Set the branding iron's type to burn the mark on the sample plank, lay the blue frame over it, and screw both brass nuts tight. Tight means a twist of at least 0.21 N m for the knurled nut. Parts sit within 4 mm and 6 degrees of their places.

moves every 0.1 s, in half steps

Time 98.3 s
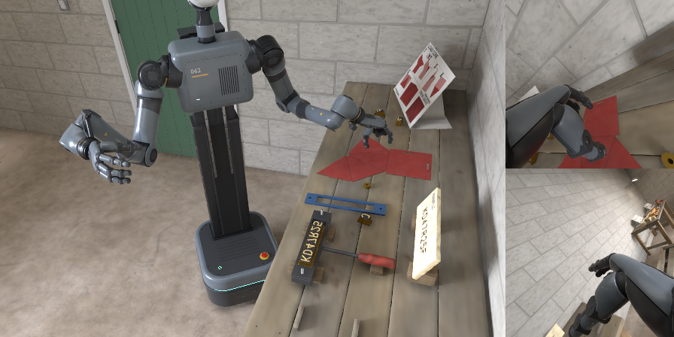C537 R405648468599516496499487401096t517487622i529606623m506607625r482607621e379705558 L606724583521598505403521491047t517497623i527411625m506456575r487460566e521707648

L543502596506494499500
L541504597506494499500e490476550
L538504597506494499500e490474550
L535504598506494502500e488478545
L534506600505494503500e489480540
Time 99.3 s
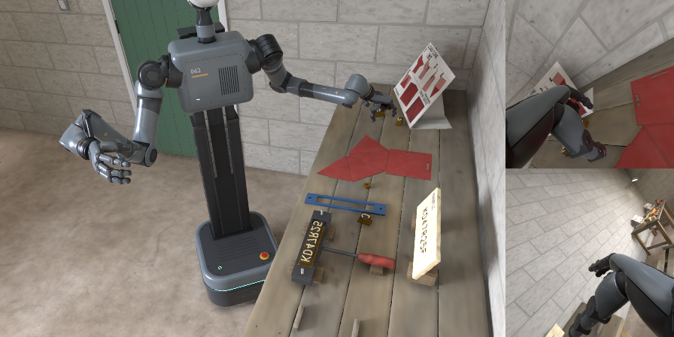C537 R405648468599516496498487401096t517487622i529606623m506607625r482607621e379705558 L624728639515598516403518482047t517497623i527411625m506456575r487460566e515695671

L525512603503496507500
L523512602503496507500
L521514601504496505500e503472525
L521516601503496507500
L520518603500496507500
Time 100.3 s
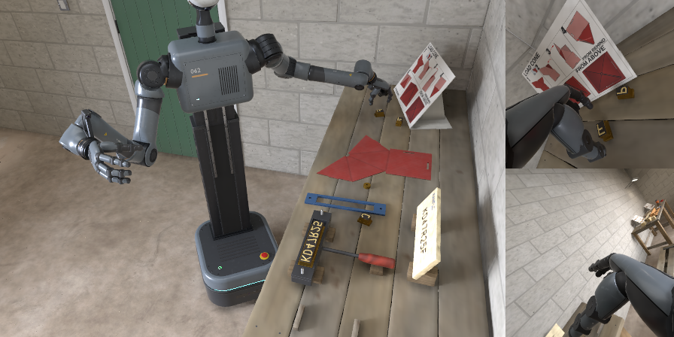C537 R405648468599516496499487401096t517487622i529606623m506607625r482607621e379705558 L635740694501598518403505475047t517497623i527411625m506456575r487460566e521682681

L514524542
L509516523
L504508509
L500504504500500500500
hold
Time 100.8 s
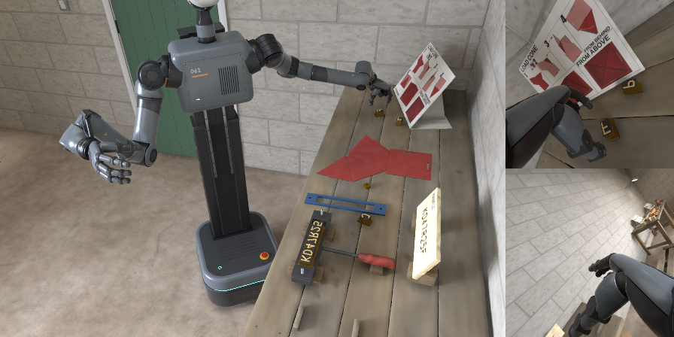C537 R405648468599516496498487401096t517487622i529606623m506607625r482607621e379705558 L637743699501598517403505476047t517497623i527411625m506456575r487460566e524682680

hold
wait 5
L502500501
hold
hold
L501502498t500499500
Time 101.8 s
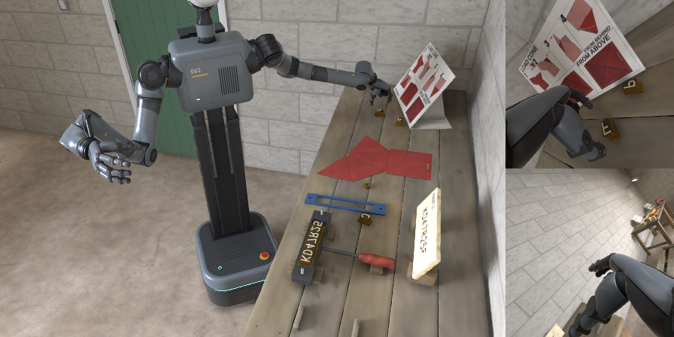C537 R405648468599516496498487401096t517487622i529606623m506607625r482607621e379705558 L637743699501598518403505476047t517497623i527411625m506456575r487460566e524682680

L503516499t500493500i499505500
L506530499500502500500t500488501i499511500
L506538499t500496501i500503500
L504540500500502500500i500500499
L503536502t500500499i500503500
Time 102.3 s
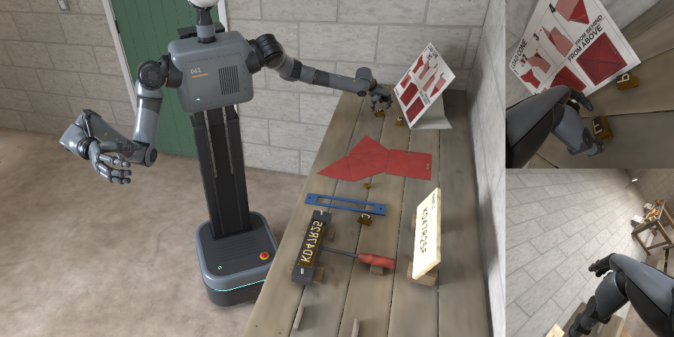C537 R405648468599516496498487401096t517487622i529606623m506607625r482607621e379705558 L638752699501598517403505477037t517490624i527417625m506456575r487460566e527684677

L502528501t500500499
L499518502t500498499
L499512502t500499500
Lt500493500i499507499m500500499r500500499
Lt500498501i500501500m500501500r500500501
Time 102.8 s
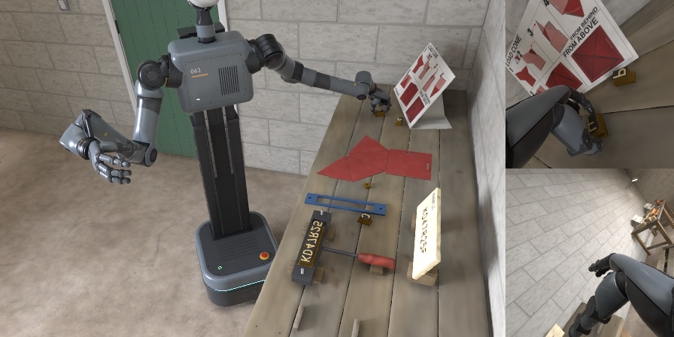C537 R405648468599516496498487401096t517487622i529606623m506607625r482607621e379705558 L639756699501598517403505477028t517486623i526425625m506456574r487460566e528686675

Lt500497500i500502500
Lt499500500i500497500r500500501
Lt500498500i500503500
Lt500493500i499509500m500499500
Lt500488500i499511500
Lt500489500i499505500
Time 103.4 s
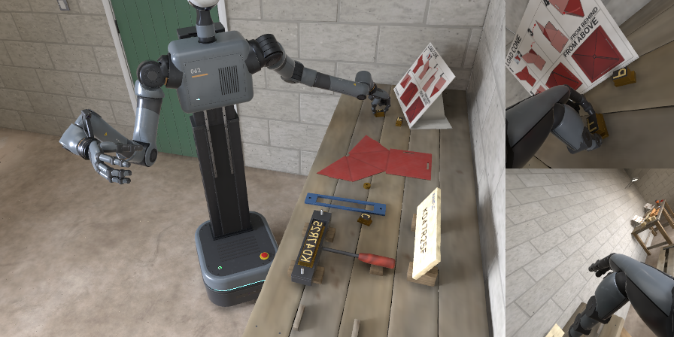C537 R405648468599516496498487401096t517487622i529606623m506607625r482607621e379705558 L639756699501598517403505477019t517479624i525431625m506456575r487460567e528686675

Lt500500499i500502499
Lt501496499i499508498m500500498r500500498
Lt502490497i499514496m500500497r500500497
L500500500t502486497i499515496m500500497r500500497
L500496500t502484496i499516495m500500497r500500497
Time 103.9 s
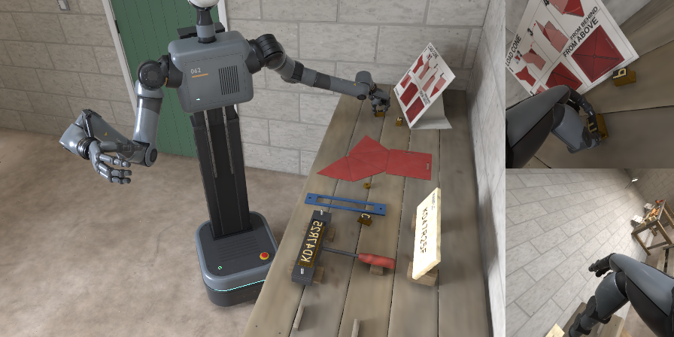C537 R405648468599516496498487401096t517487622i529606623m506607625r482607621e379705558 L639756699501598517403505477017t516478623i525433625m506456572r487460564e528686675

L500482500m500500497r500500497
L501460498500502500500m500500497r500500497
L505436489501506498500m500500497r500500497
L509416475502510497500e490466531
L516412456500516496500t503485497m500500497r500499497
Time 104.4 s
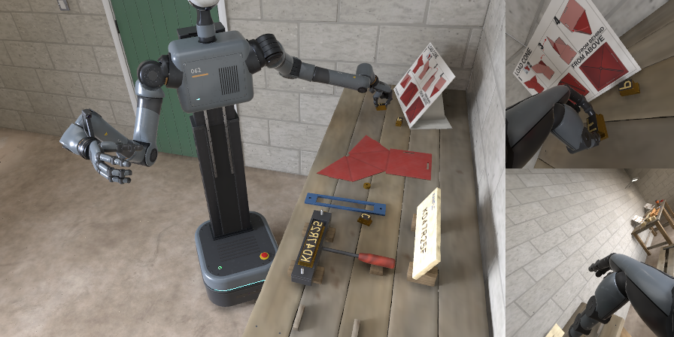C537 R405648468599516496498487401096t517487622i529606623m506607625r482607621e379705558 L640743697503598518402506481016t516477623i525433625m506456568r487460560e526681680

L522418438502524494500
L528428426503530492500m500500497
L531438418502534489500r500499499
L528446414502536489500
L524452409504536490500e517492499
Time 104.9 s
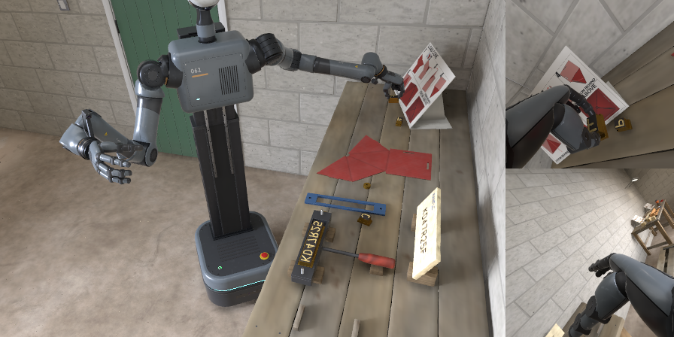C537 R405648468599516496498487401096t517487622i529606623m506607625r482607621e379705559 L647726678514597518401513506016t516477623i525434625m506456564r487458557e527675683

L524456406504538490500e520502491
L523460403503542492500e524494492
L520462401503542492500e528478497
L515468401504542490500
L511470400505544492500
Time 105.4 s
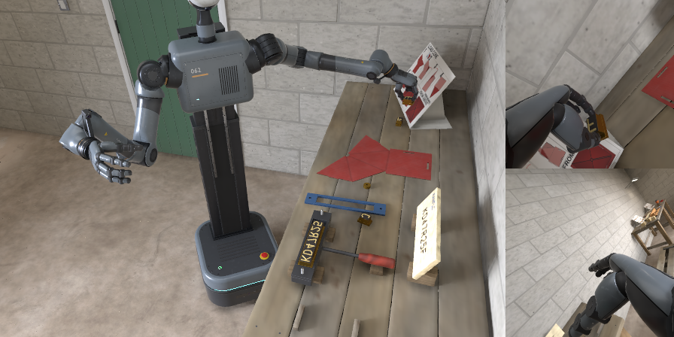C537 R405648468599516496498487401096t517487622i529606623m506607625r482607621e379705558 L655714649530594513414521547016t516477623i525434625m506456564r487458557e534671682

L506474400504544493500e533490485
L502474395504546493500e533494481
L498476395506548494500e537480483
L492480396508548495500e541470483
L486484399508548495500
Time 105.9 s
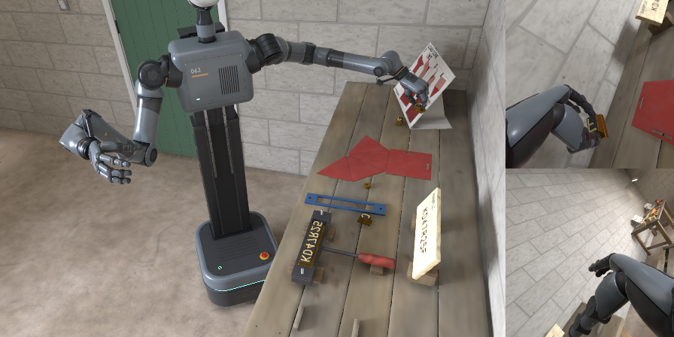C537 R405648468599516496498487401096t517487622i529606623m506607625r482607621e379705558 L655708619539592503445521581016t516477623i525434625m506456564r487458557e544666677

L480484400508548495500
L474484399509550496500
L468488401509550496500t504484497m500499499r500499499
L462490403509550496500
L454494405511548498500
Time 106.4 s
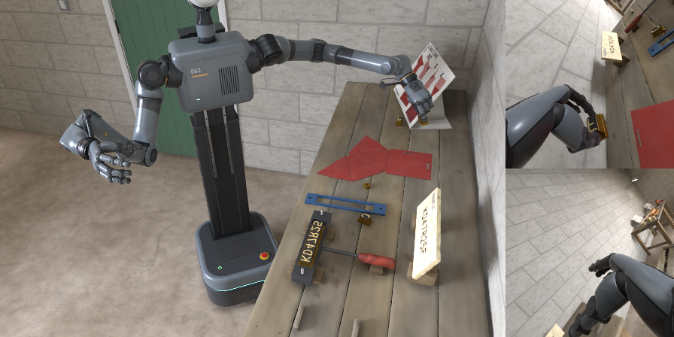C537 R405648468599516496498487401096t517487622i529606623m506607625r482607621e379705558 L648705591542591492489514598017t516478623i525434625m506455563r486457556e554662669

L450494407510548499500
L443496410510550499500
L439498414510550499500e530488460
L434500418509548501500e528488459
L429502422508546503500e527490458
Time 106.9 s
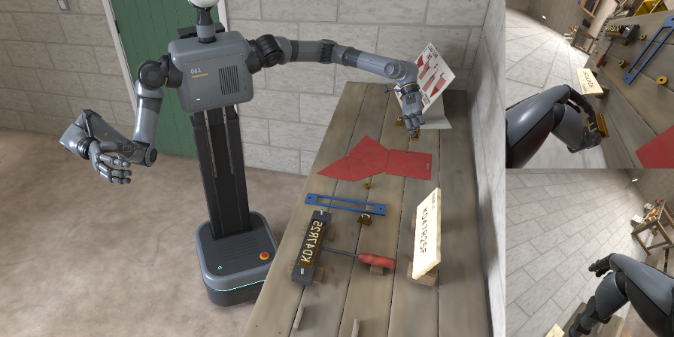C537 R405648468599517496498487401096t517487622i529606623m506607625r482607621e379705558 L632705566536592483535503593017t517478624i525434625m506455563r486457556e563659658

L424504426508546503500
L422506429509546501500
L421508431508544503500
L418508434508542505500
L415510439507542504500e519498448
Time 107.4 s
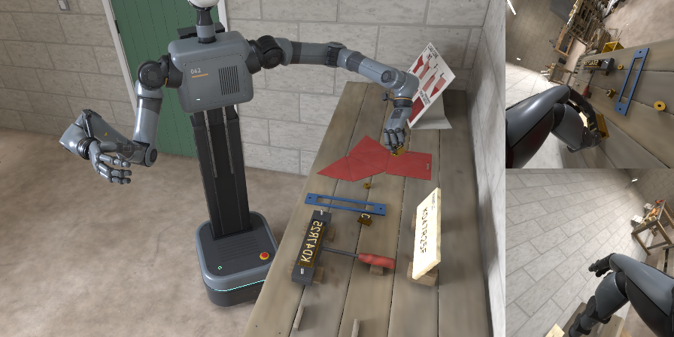C537 R405648468599516496498487401096t517487622i529606623m506607625r482607621e379705558 L610708546525594477571498570017t517478624i525433625m506455563r486457556e569658645

L414512441507542504500
L412514444507540504500
L409514445507540504500
L408518447507538504500
L410518448504536505500
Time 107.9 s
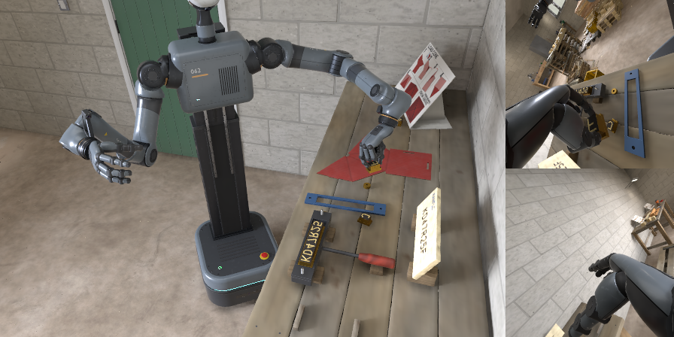C537 R405648468599516496498487401096t517487622i529606623m506607625r482607621e379705558 L586713530513596477593497538017t517478624i525433625m506455563r486457556e572662629

L409522450506536506500
L410524452506536506500
L410526455506534506500
L410530455507530504500
L413534454505528503500
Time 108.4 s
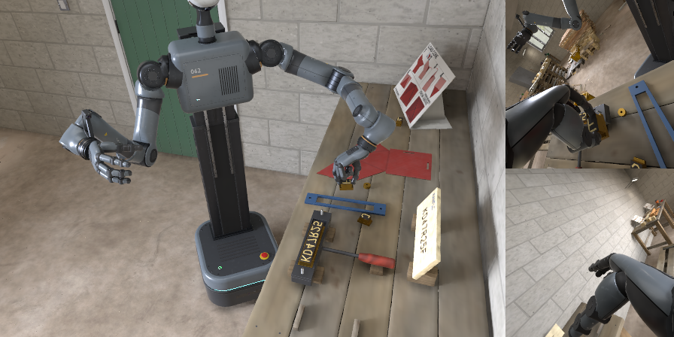C537 R405648468599517496498487401096t517487622i529606623m506607625r482607621e379705558 L563720518501598480600500508017t517478624i525433625m506455563r486457556e568671609

L415540455505528503500
L418548453504526505500
L427552454505520503500
L449548465503514502500
L471538475
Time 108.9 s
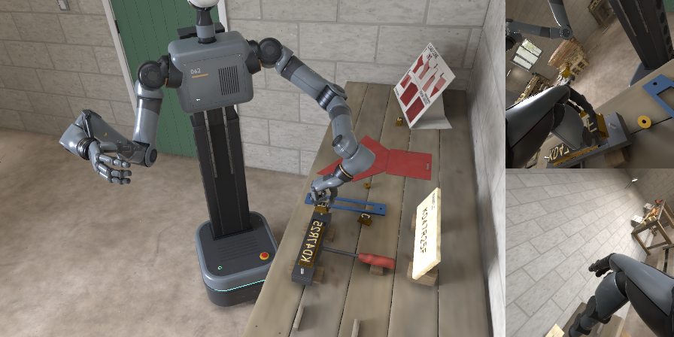C537 R405648467599516496498487401096t517487622i529606623m506607625r482607621e379705558 L540734504493599486599505484017t517478624i525434625m506455563r486457556e558679590

L485524486498502499500
L493512493
L498506499500500500500
hold
L498498499
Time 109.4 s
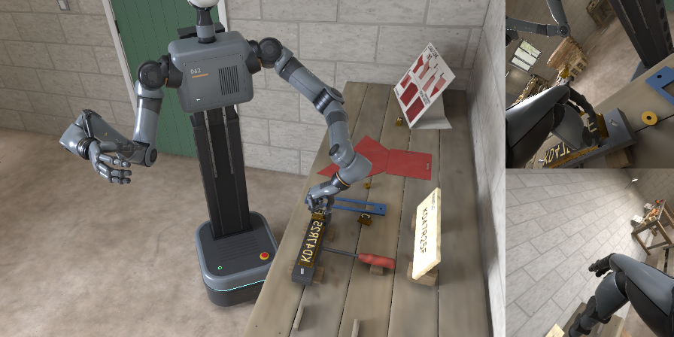C537 R405648468599516496498487401096t517487622i529606623m506607625r482607621e379705558 L538739502493599486598504483017t517478624i525434625m506455563r486457556e555680587

hold
hold
hold
hold
L501500498
L500502496
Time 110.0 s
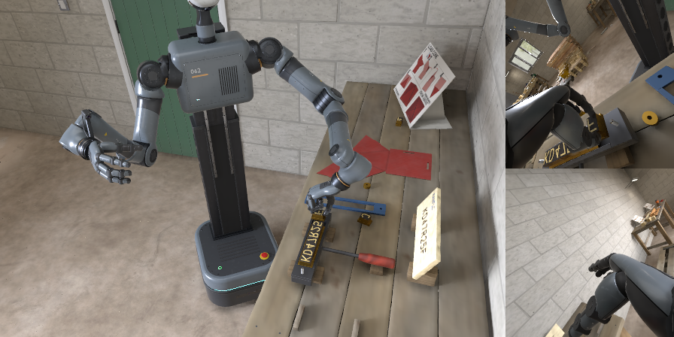C537 R405648468599516496498487401096t517487622i529606623m506607625r482607621e379705558 L538739502493599486598504483017t517478624i525434625m506455563r486457556e555680586

L502504494498500499500
L503504492t502484496
L501504491
L501504491
L499506494
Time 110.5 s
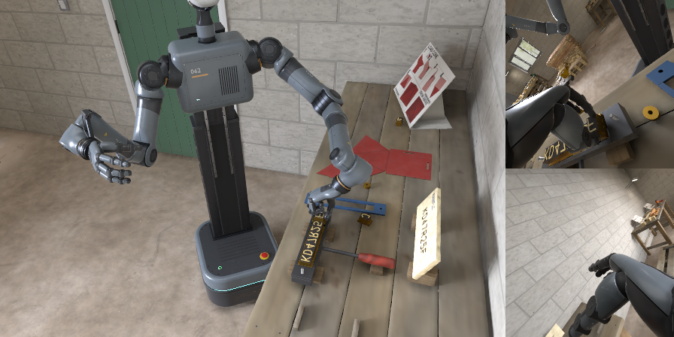C537 R405648468599516496498487401096t517487622i529606623m506607625r482607621e379705558 L538741499494599486598504483017t516477623i525433625m506455563r486457556e554680584

L495506497
L494506498
L497508501
L501510503
L501510503
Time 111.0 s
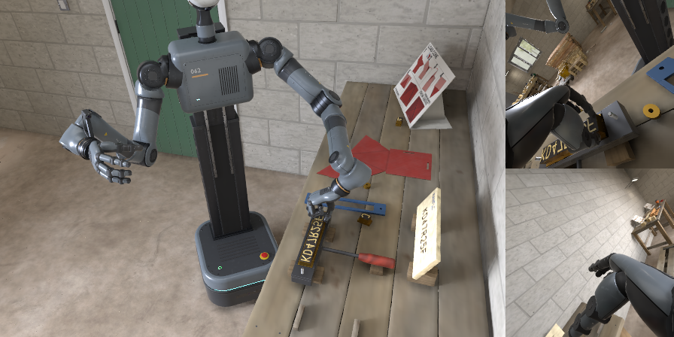C537 R405648468599516496498487401096t517487622i529606623m506607625r482607621e379705558 L538743499494599485598504483017t516477623i525434625m506455563r486457556e553680583

L502506501
hold
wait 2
L502502501i499515496
Lt503487498i499511498
Lt502499501i500497502m500501503r500500501
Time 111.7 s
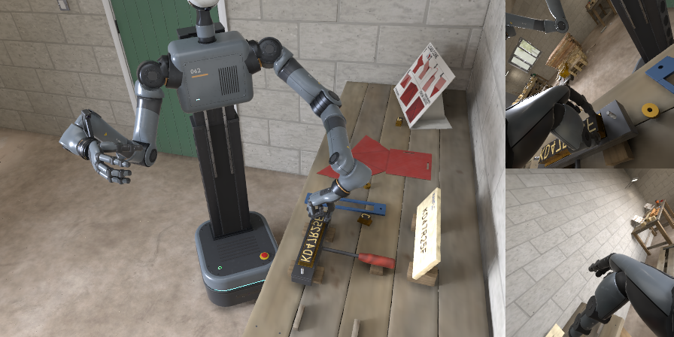C537 R405648468599516496498487401096t517487622i529606623m506607625r482607621e379705558 L538744499494599485598504483017t516477623i525433625m506455563r486457556e552681583

Lt501515502i502477502m500501506r500501504
Lt500529500i503471500m500501508r500503507
Lt500531498i503469497m500500506r500501506
Lm500500506r500500506
Lt501510497r500500504
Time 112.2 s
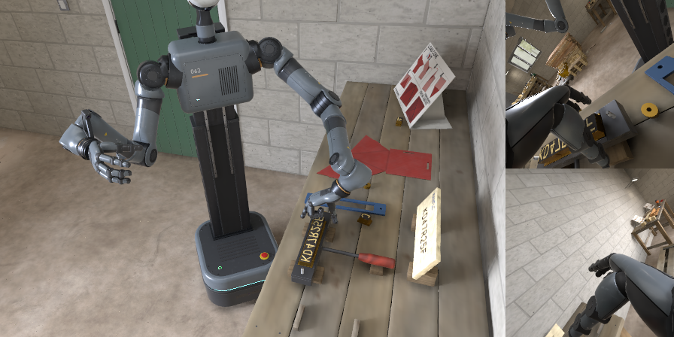C537 R405648468599516496498487401096t517487622i529606623m506607625r482607621e379705558 L538744499494599486598504483067t517510623i529397624m506456574r487459565e552681583

Li500498499
hold
Lt500501500
hold
hold
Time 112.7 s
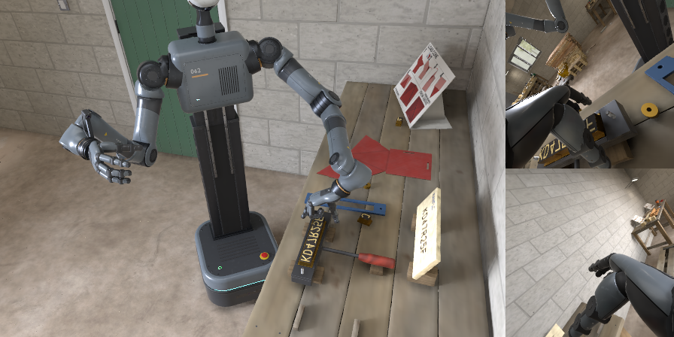C537 R405648468599516496498487401096t517487622i529606623m506607625r482607621e379705558 L538744499494599486598504483069t517513622i529399625m506456575r487459566e552681583

L499486502t500499501i500499500e508490503
L499470502t500494502i500504500
L500456500t500489502i499510500
L500444500t500486501i499511499
L502428501t500487497i499509495
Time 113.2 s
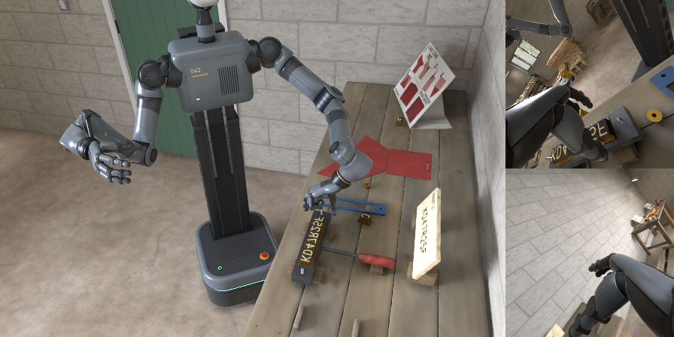C537 R405648468599516496498487401096t517487622i529606623m506607625r482607621e379705559 L538733499494599485598504483050t517500624i527411625m506456575r487459566e555678585

L501420503t500492495i500504496
L500420500t500497497i500501497
L500428500t500498500i500502500
L500448500t500500499i500500499
L500468500
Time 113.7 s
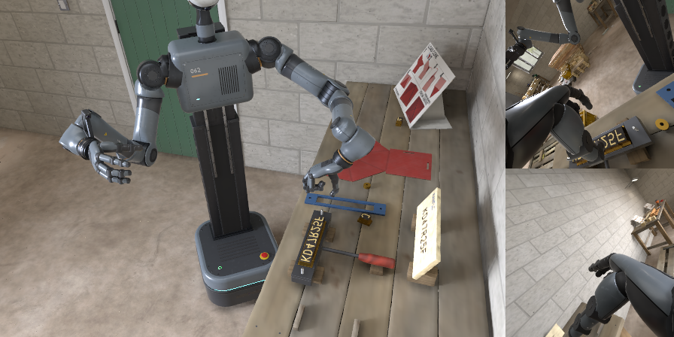C537 R405648468599516496498487401096t517487622i529606623m506607625r482607621e379705559 L538715499494599485598504483041t517493620i527415621m506456575r487459566e560672586

L500482500
hold
L500500500
hold
B500500499
B500500493
